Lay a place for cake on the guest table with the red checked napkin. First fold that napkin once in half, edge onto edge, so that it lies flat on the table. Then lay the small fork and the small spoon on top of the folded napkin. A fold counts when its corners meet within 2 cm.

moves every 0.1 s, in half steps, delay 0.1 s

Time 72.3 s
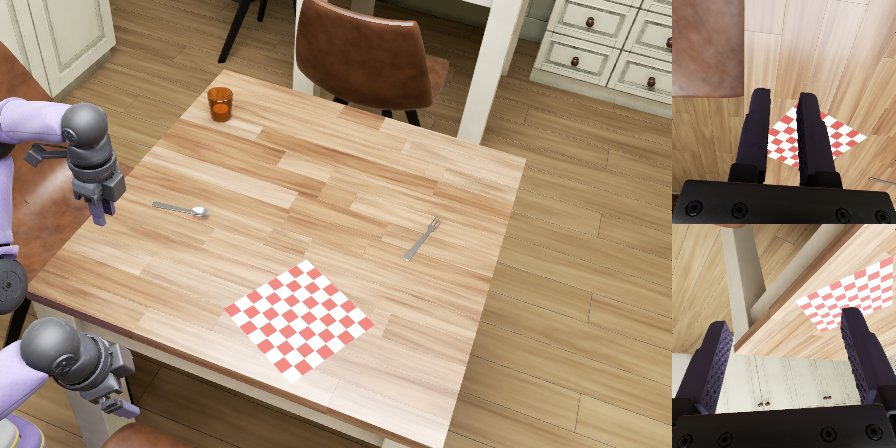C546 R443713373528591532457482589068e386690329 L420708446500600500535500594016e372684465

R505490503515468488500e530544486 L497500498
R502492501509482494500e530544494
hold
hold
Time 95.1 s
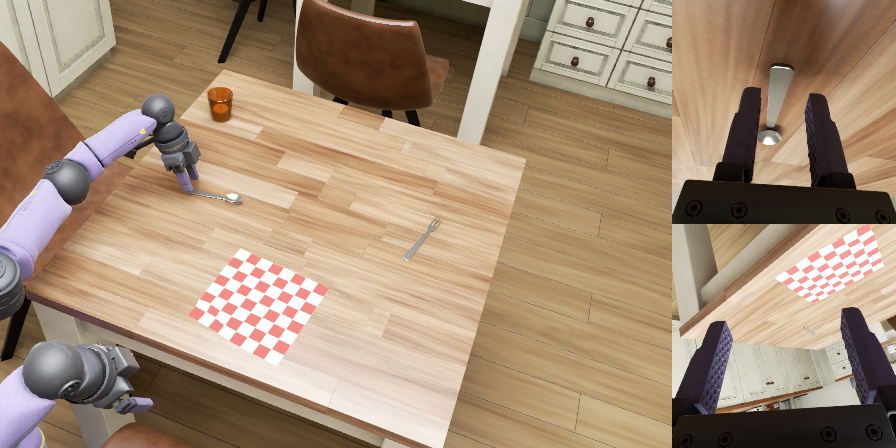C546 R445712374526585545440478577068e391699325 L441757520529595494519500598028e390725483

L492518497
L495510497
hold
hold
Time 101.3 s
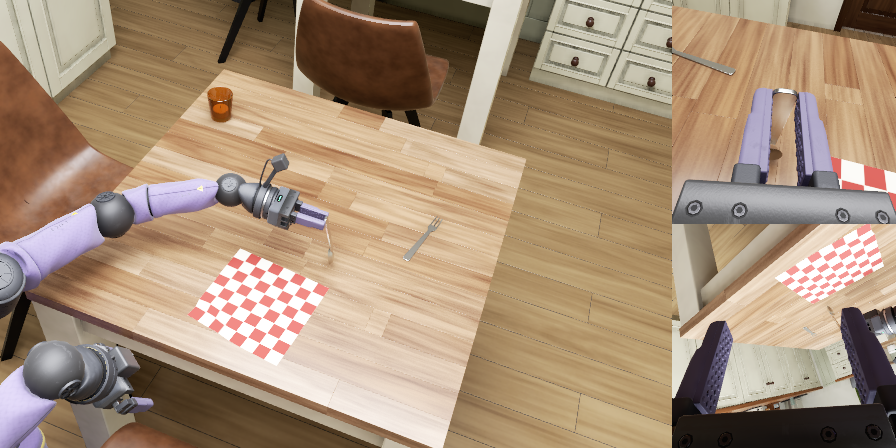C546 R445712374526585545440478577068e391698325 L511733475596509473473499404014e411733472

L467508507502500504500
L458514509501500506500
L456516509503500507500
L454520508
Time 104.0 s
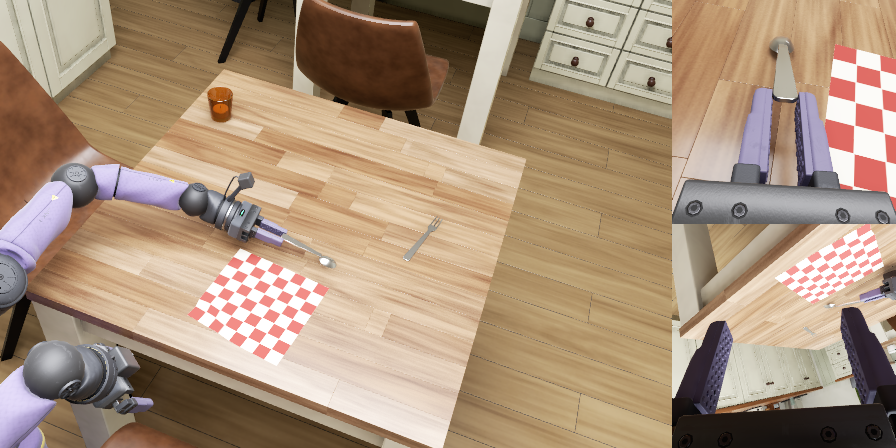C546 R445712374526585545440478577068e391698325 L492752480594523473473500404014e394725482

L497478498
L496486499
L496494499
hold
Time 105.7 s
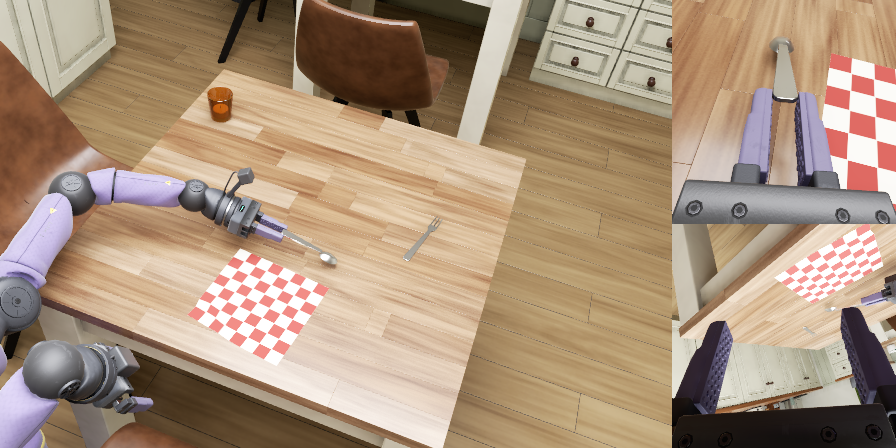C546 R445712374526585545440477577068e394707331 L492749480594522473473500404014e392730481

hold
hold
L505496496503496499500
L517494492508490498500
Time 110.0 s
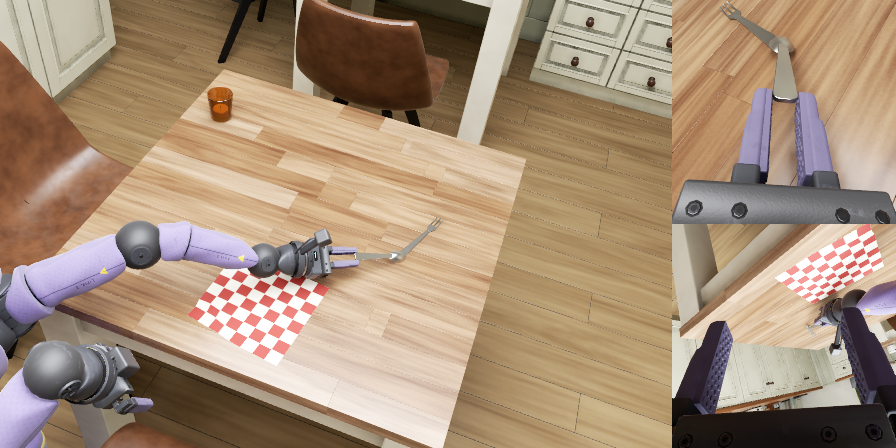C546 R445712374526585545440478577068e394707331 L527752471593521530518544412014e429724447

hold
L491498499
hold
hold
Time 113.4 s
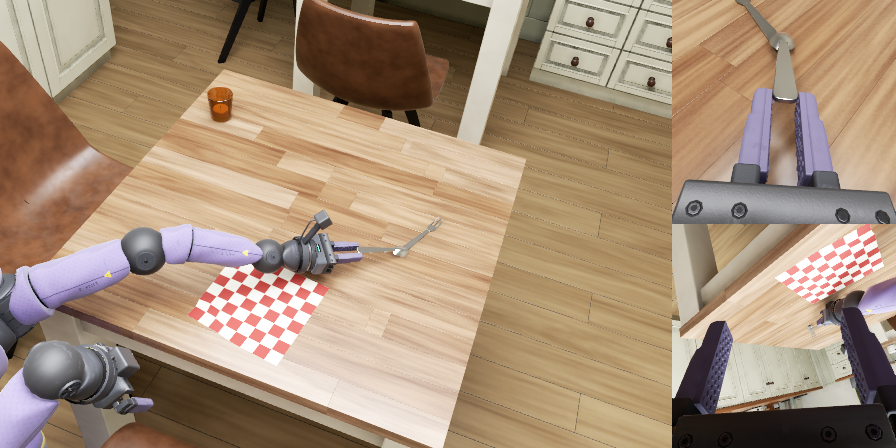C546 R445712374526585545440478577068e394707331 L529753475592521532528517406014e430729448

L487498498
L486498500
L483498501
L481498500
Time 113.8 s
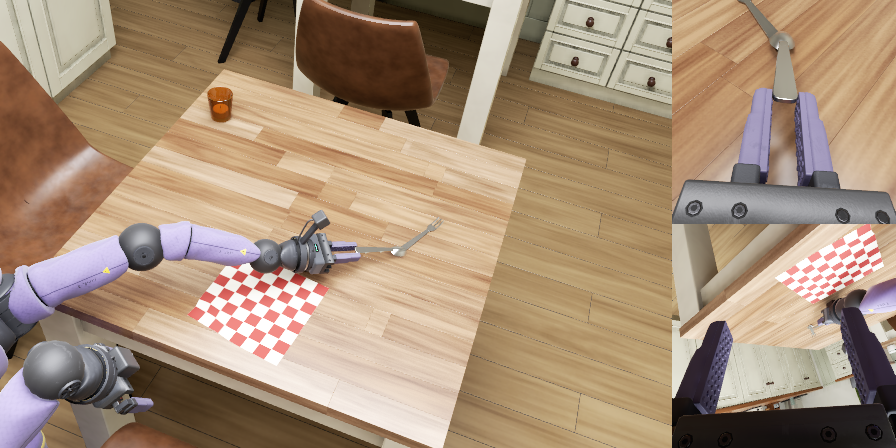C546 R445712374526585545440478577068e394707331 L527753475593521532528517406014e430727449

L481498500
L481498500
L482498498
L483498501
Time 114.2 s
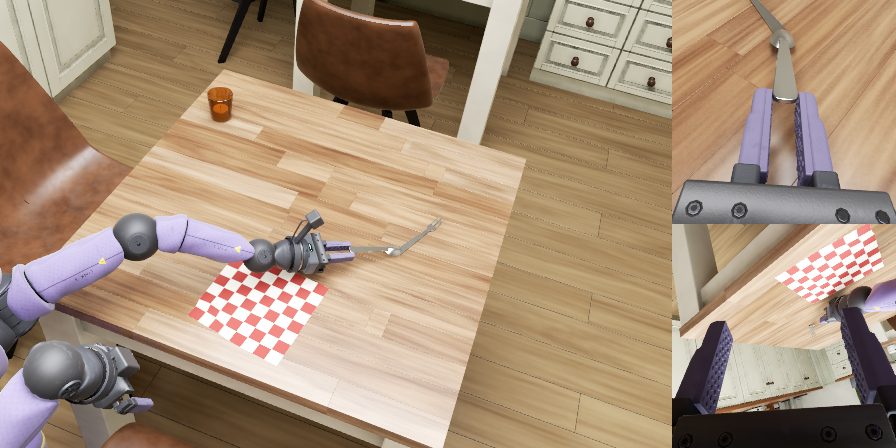C546 R445712374526585545440478577068e394707331 L524753476592521532528517406014e427725452

L483498501
L484498499
L484498499
L487498498
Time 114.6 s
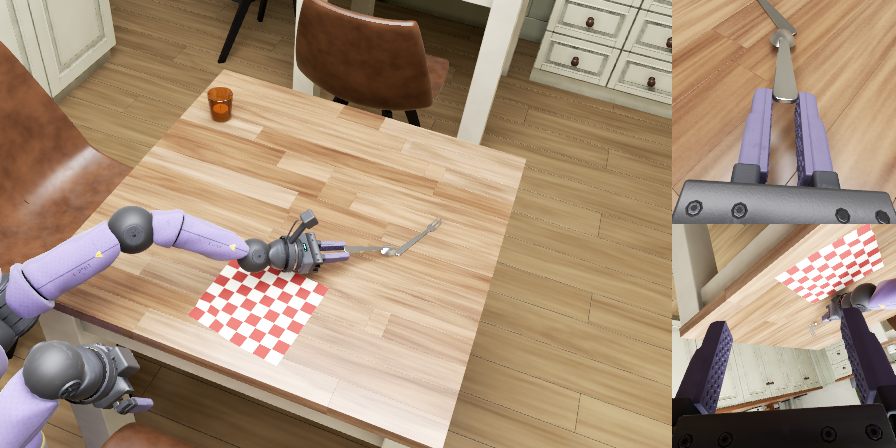C546 R445712374526585545440478577068e394707331 L522753476592521532528517406014e425723455

L489498498
L491496499
hold
hold
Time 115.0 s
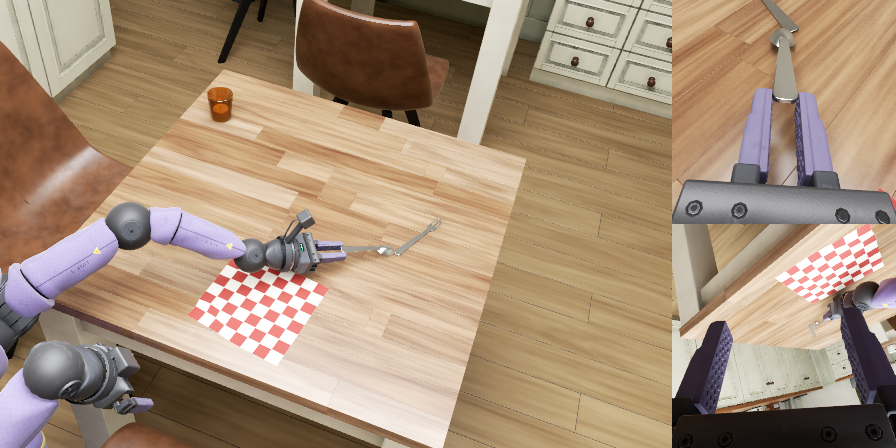C546 R445712374526585545440478577068e394707331 L521753476592521532528517406014e424722456

hold
hold
hold
L498496499
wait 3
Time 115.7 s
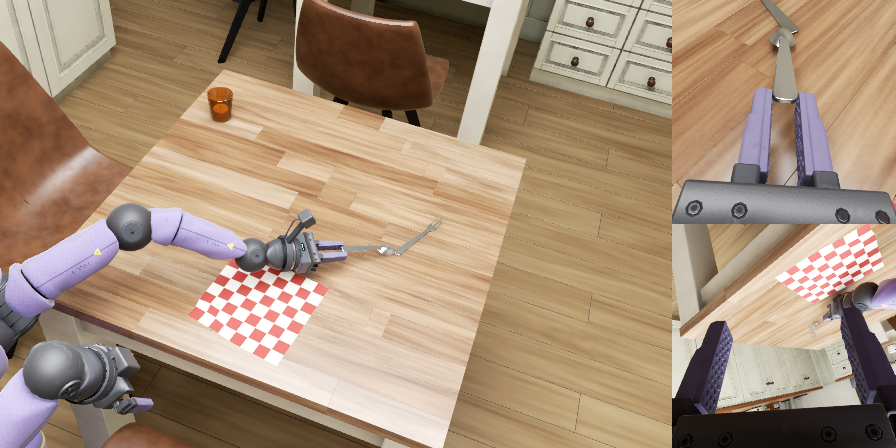C546 R445712374526585545440478577068e394707331 L521753476592521532528517406014e424722455

L494490498
L498486499
L512488500508502503500
L525494502516502505500
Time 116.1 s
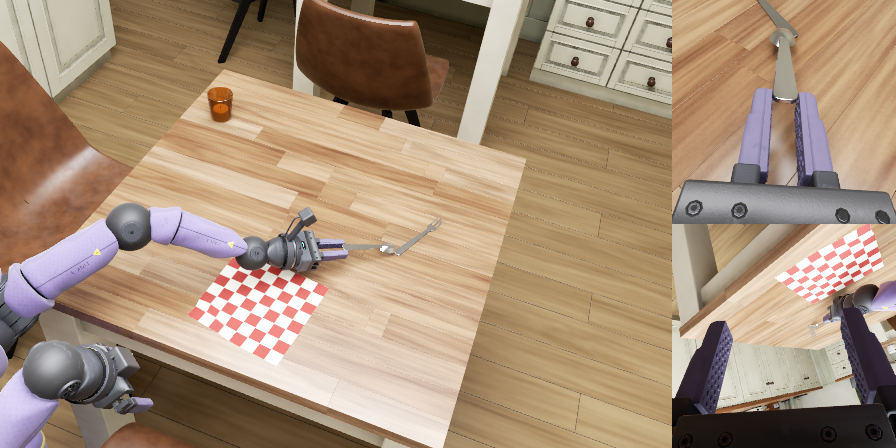C546 R445712374526585545440478577068e394707331 L522752476592521532528518406014e424722455

L529500503518502509500
L526502500518504509500
L514502493
L500504493
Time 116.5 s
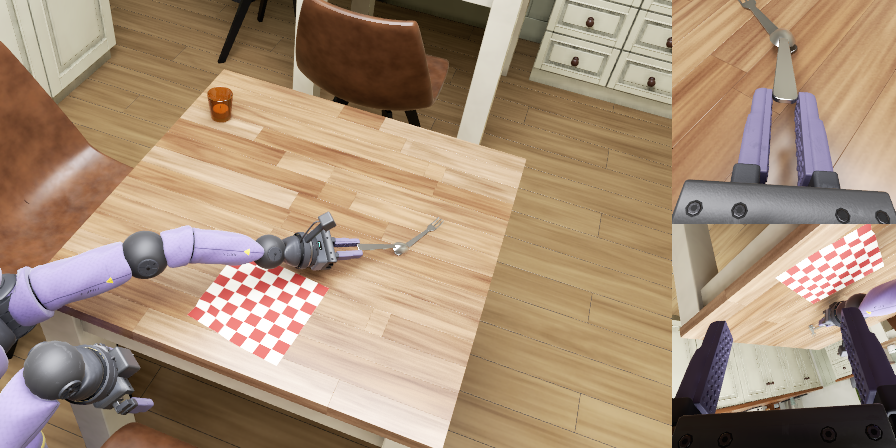C546 R445712374526585545440478577068e394707331 L529752477592523532524531408014e431729446

L492502497501500498500
L488500500
L487500498
L486498500
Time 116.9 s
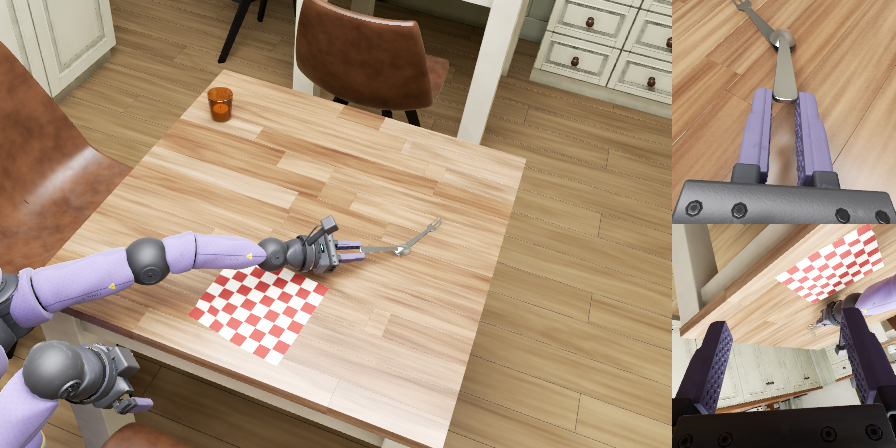C546 R445712374526585545440478577068e394707331 L530753476592523532524532408014e432732445

L484498502
L482498502
L480498501
L482498502
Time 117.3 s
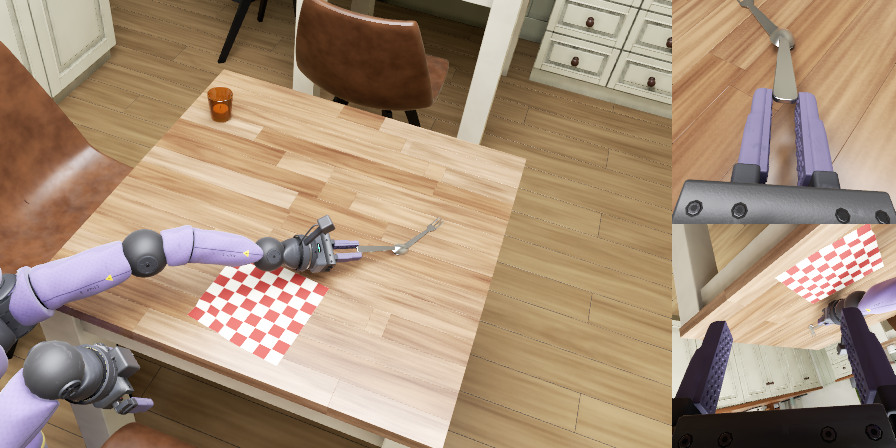C546 R445712374526585545440478577068e394707331 L528753477592523532524532408014e431729447

L482498502
L482498502
L483498503
L484498502
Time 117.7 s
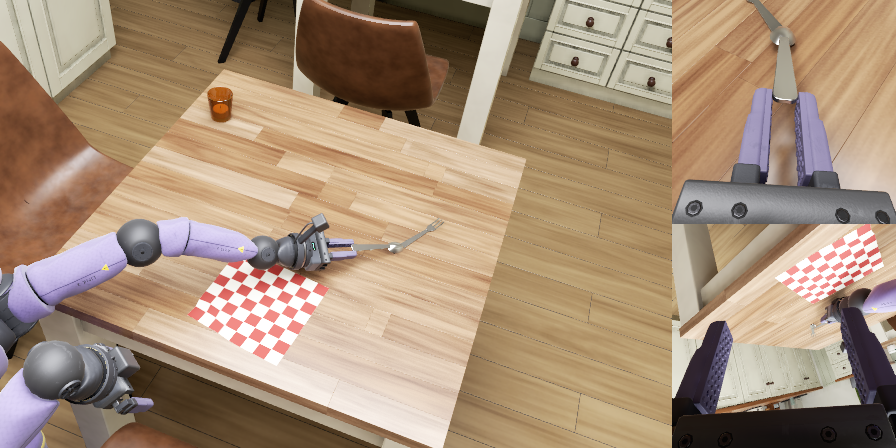C546 R445712374526585545440478577068e394707331 L526754478592523532524532408014e429726450

L486496500
L488498500
hold
hold
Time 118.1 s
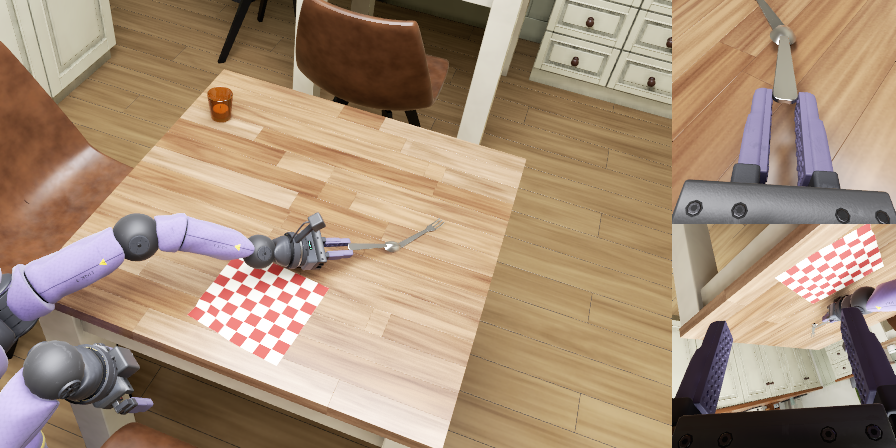C546 R445712374526585545440478577068e394707331 L524754478592523532524532408014e427725452

L494492498
L496488499502500501500
L506490502507500504500
L514494500510498507500
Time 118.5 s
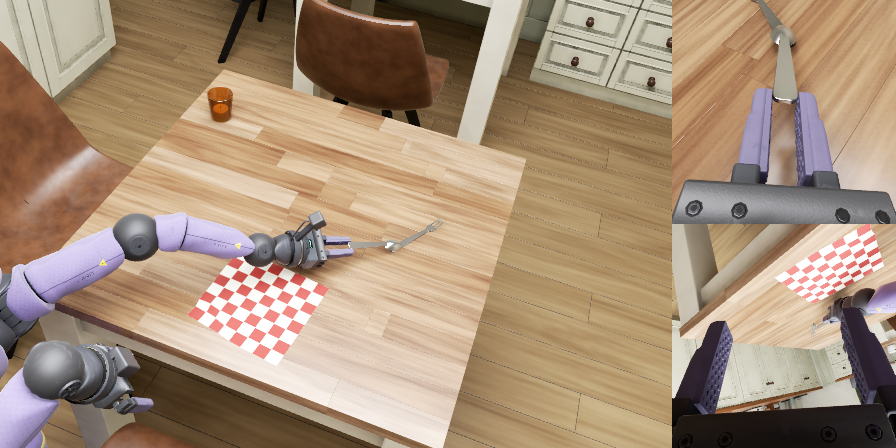C546 R445712374526585545440478577068e394707331 L525753479592523532524533409014e427724452

L514498497511498505500
L509500494
L502502494503500502500
L494502494502500501500
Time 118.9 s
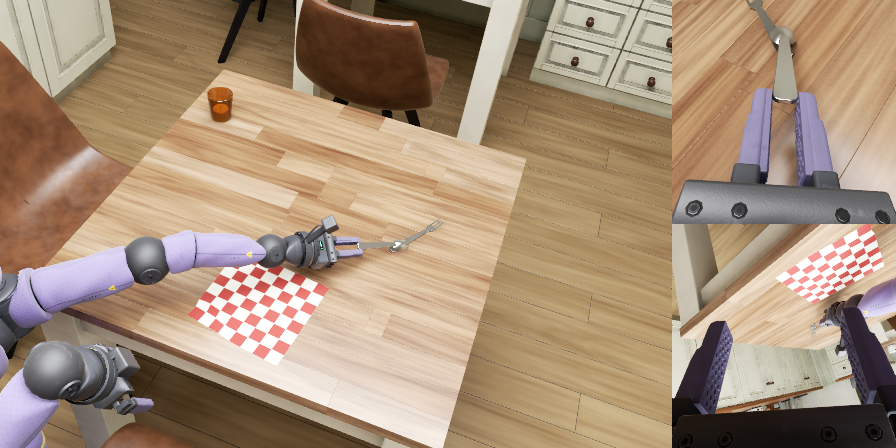C546 R445712374526585545440478577068e394707331 L529753478591525534523539411014e432730444

L491500496
L488500500
L486500500
L484498502
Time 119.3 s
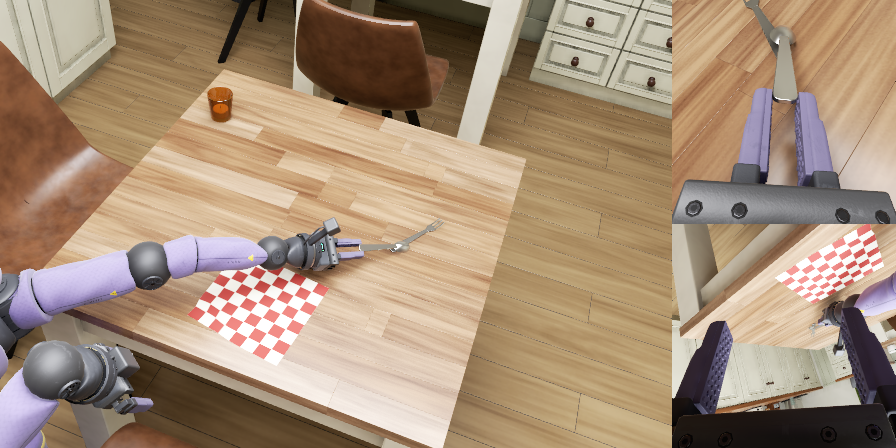C546 R445712374526585545440478577068e394707331 L529754478591525534523540411014e433732443

L483498503
L482498502
L482498502
L483498503
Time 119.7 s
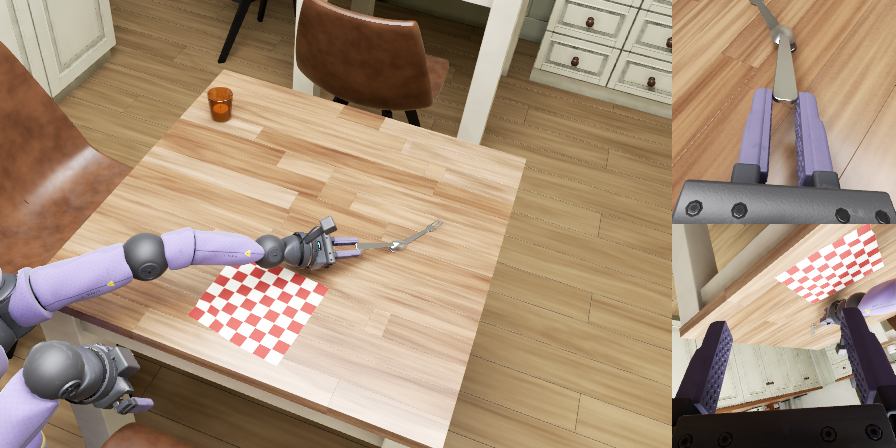C546 R445712374526585545440478577068e394707331 L528754479591525534523540411014e432729445

L484498506
L485498505
L485498505
L485498505
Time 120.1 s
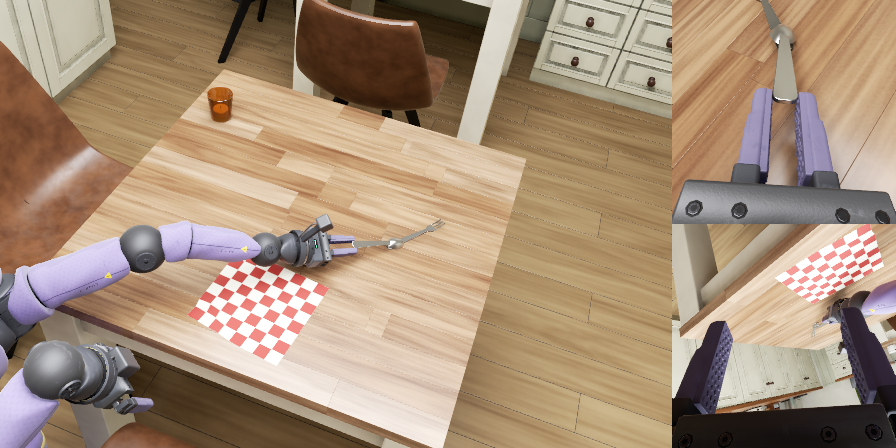C546 R445712374526585545440478577068e394707331 L526754480591525534523540411014e430727448

L485498505
L485498505
L487496506
L487496506
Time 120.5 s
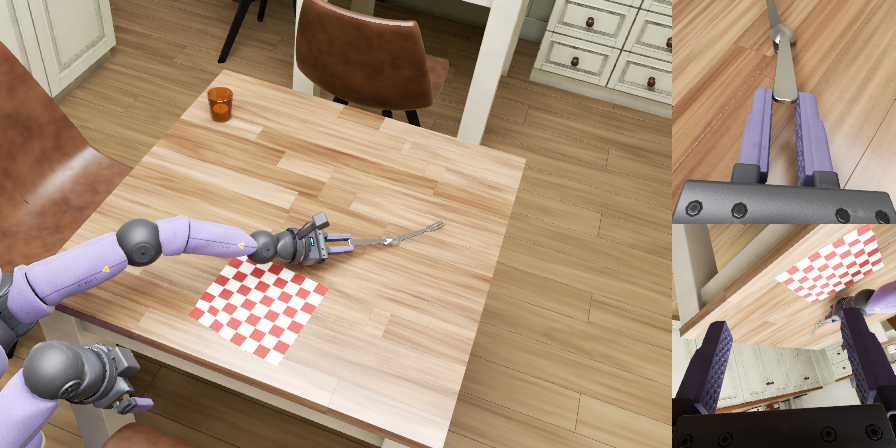C546 R445712374526585545440478577068e394707331 L524754482591525534523540411014e429726450

L488498504
hold
L493498500
hold
hold
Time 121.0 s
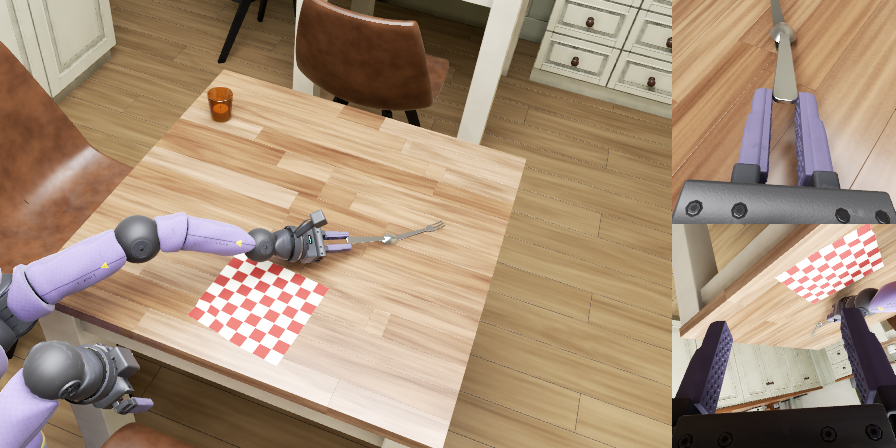C546 R445712374526585545440478577068e394707331 L524754483591525534523540411014e428725452

hold
L494494498
L496492499498500499500
L502494501494496498500
L508494498488492497500
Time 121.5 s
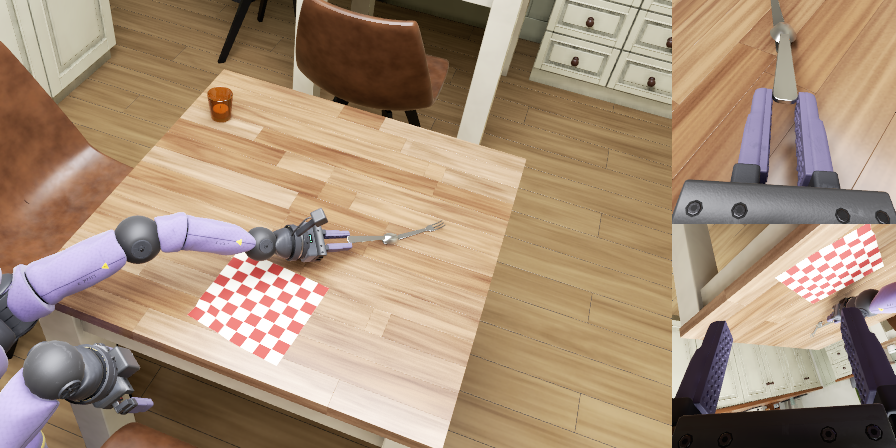C546 R445712374526585545440478577068e394707331 L524753483590525534523538411014e428725451

L509498497488490497500
L509500489491494496500
L504498486496500495500
L496500492
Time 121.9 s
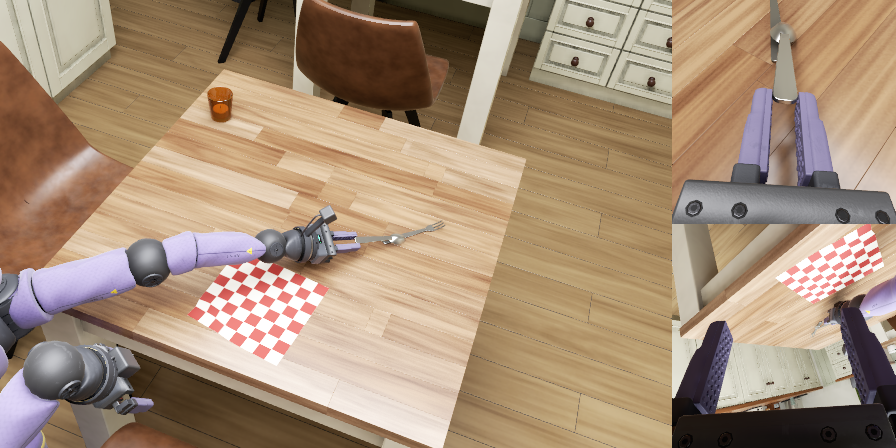C546 R445712374526585545440478577068e394707331 L528753482589526537528531409014e433732444

L489500498
L488498497500500500500
L488498497
L489498498
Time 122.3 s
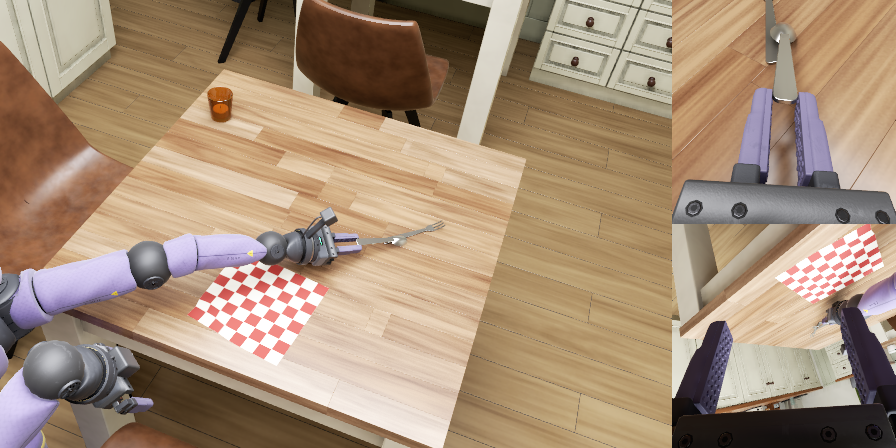C546 R445712374526585545440478577068e394707331 L528754482590525536528530409014e433733444

hold
hold
hold
hold
L487498501
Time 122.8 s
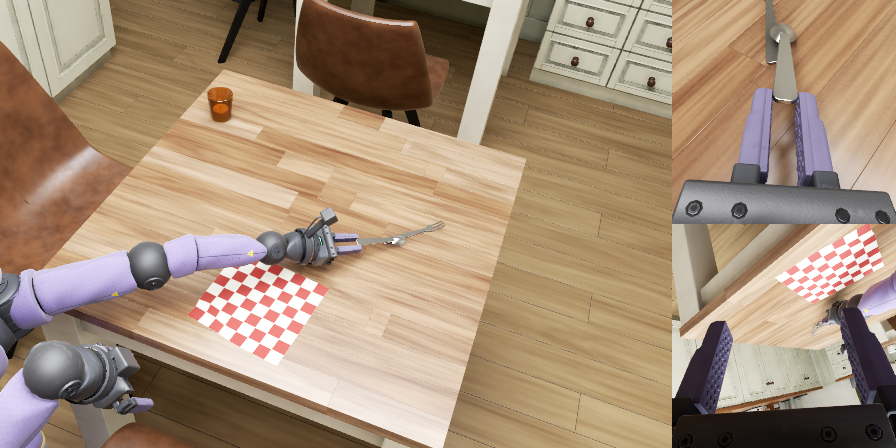C546 R445712374526585545440478577068e394707331 L528754482590526536528530409014e433734444

L485498505
L484498506
L483498503
L483498503
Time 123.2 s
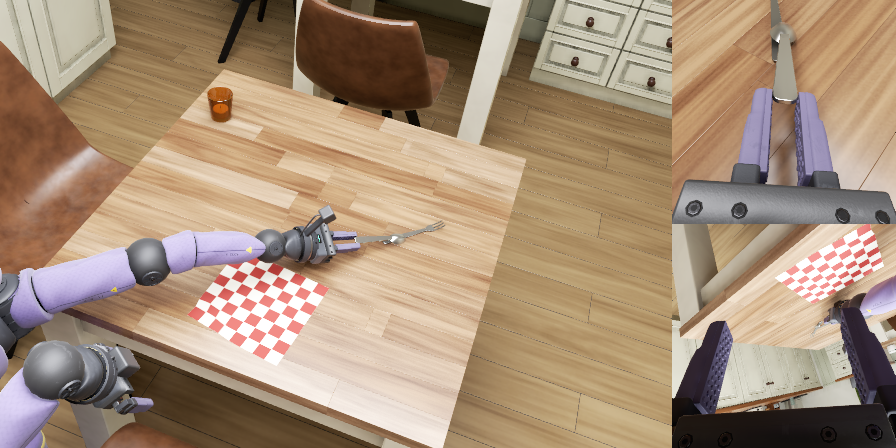C546 R445712374526585545440478577068e394707331 L527754483590525536528530409014e432733446

L483498503
L482498505
L482496505
L485496505
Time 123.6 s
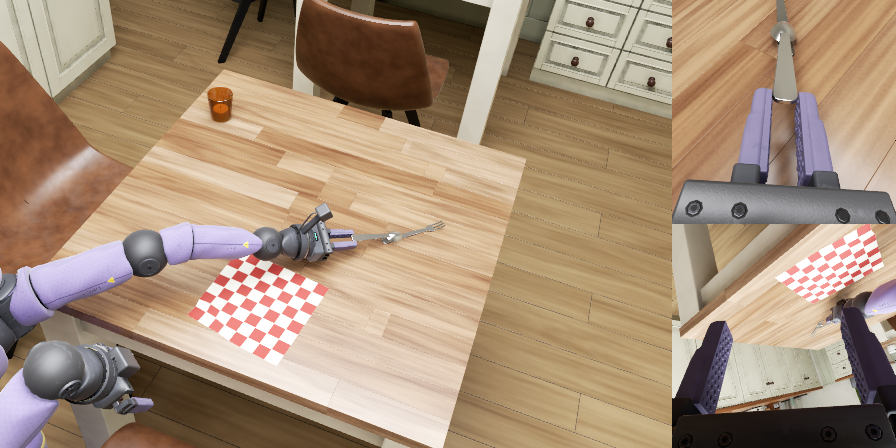C546 R445712374526585545440478577068e394707331 L526754485590525536528530409014e431730448

L485498505
L485498505
L485498505
L487496506
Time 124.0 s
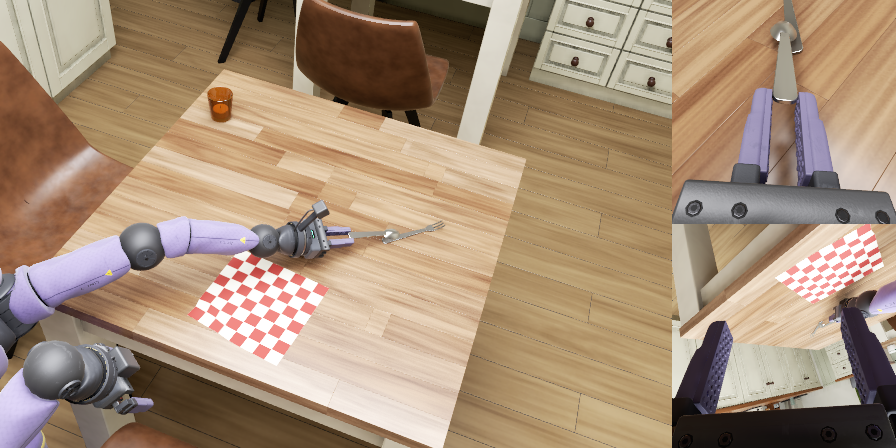C546 R445712374526585545440478577068e394707331 L524754486590525536528530409014e429729450

L487496508
L487498508
L487498506
L488498504
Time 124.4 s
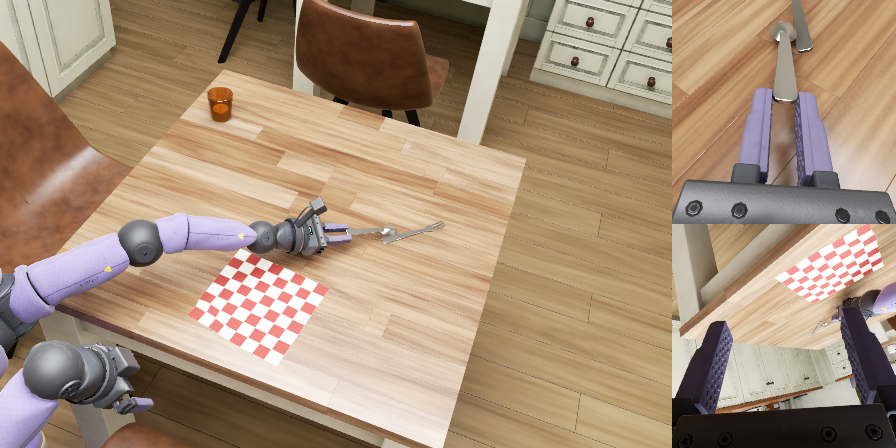C546 R445712374526585545440478577068e394707331 L523754488590525536528530409014e428728452

hold
L491496499
L491496499
hold
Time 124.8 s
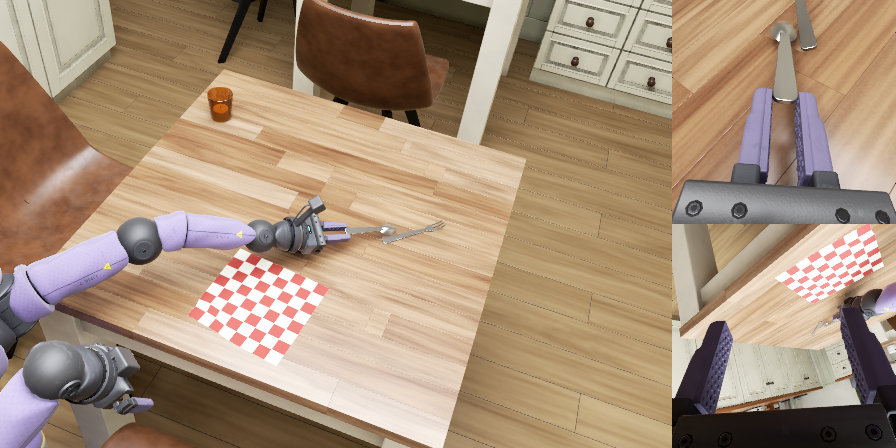C546 R445712374526585545440478577068e394707331 L523754489590526536528530409014e428728453

hold
L496494495487496494500
L497492493472492489500
L498494492458488484500
L499496490447484479500
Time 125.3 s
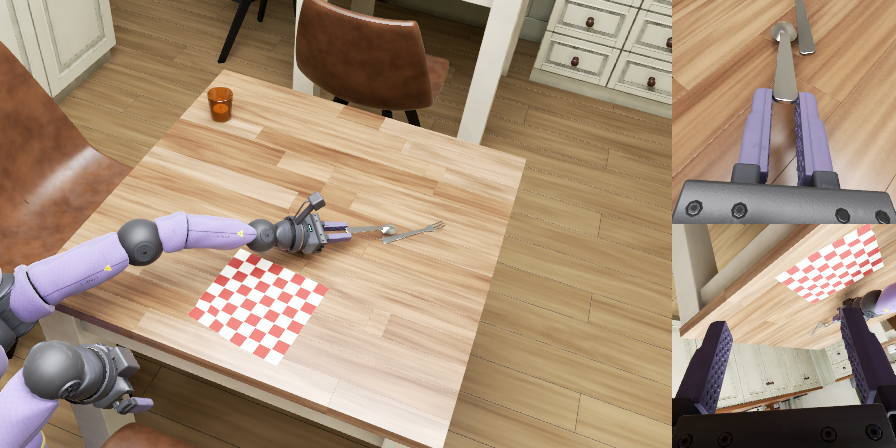C546 R445712374526585545440478577068e394707331 L523753489590526536532519407014e428728452

L502498489440482478500
L499502490442484479500
L497502491467490485500
L492502497489496495500
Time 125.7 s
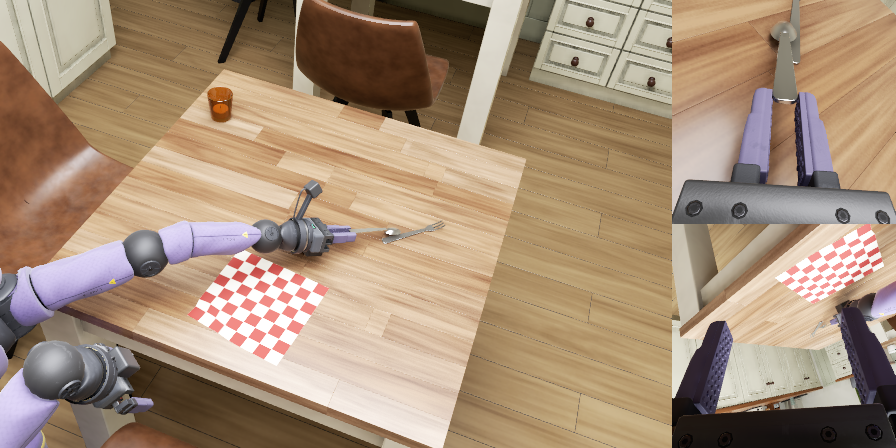C546 R445712374526585545440478577068e394707331 L525753487589527536543474413014e431731448

L489502498
hold
L490500493
L492500490
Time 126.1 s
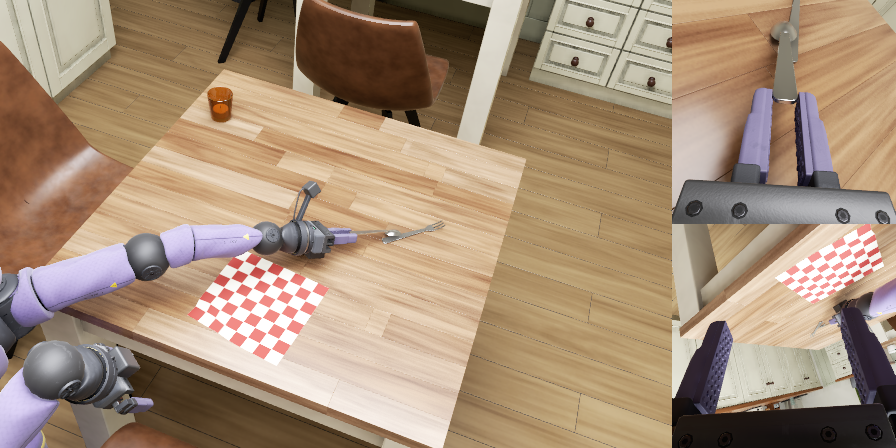C546 R445712374526585545440478577068e394707331 L526754487589527536544469416014e431732448

L493498488
L492498490
L491498492
L490498489
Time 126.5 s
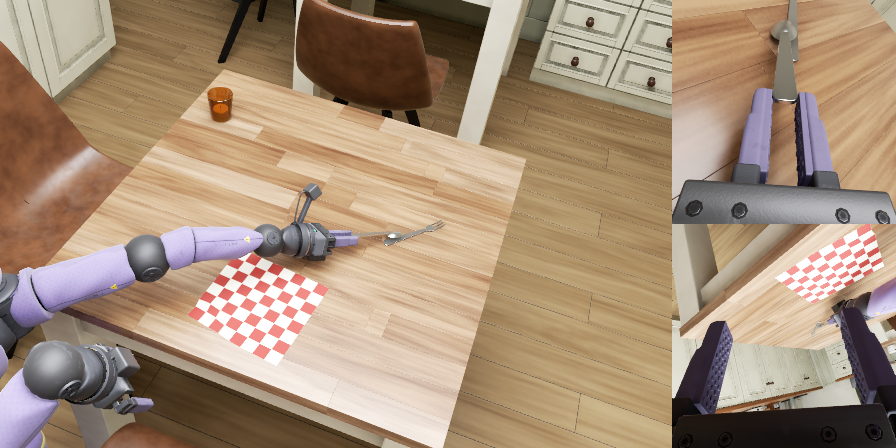C546 R445712374526585545440478577068e394707331 L526754486589527536544469416014e432732447

L490498489
L490498489
L492498487
L493498488
